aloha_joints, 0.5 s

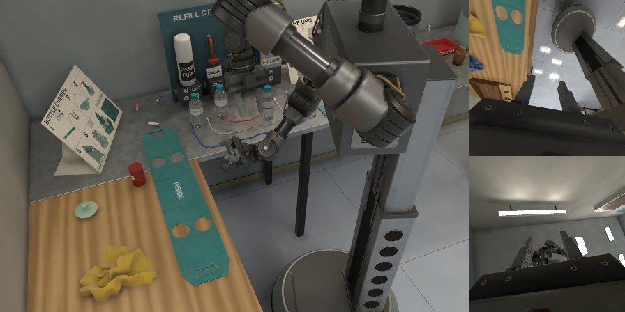R joints 8 17 -51 60 38 78 11, 444 -121 194, 41 61 68, -35 79 -50, 52. L joints 126 -14 -107 105 -70 43 -46, 350 -11 434, -13 29 -95, -94 -35 2, 46. Torso joints 929. Base. Camera 359 987 1144, 4 -75 -66, -100 0 -5
[2.206, -0.248, -1.860, 1.828, -1.213, 0.742, -0.800, 0.42, 0.144, 0.293, -0.883, 1.055, 0.667, 1.357, 0.191, 0.47, 0.929, 0.000, 0.000, 0.000]

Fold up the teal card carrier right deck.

[1.972, -0.211, -2.021, 1.746, -1.238, 0.514, 0.175, 0.42, 0.268, 0.363, -1.438, 1.382, 0.818, 0.281, -0.620, 0.47, 0.928, 0.000, 0.000, 0.000]
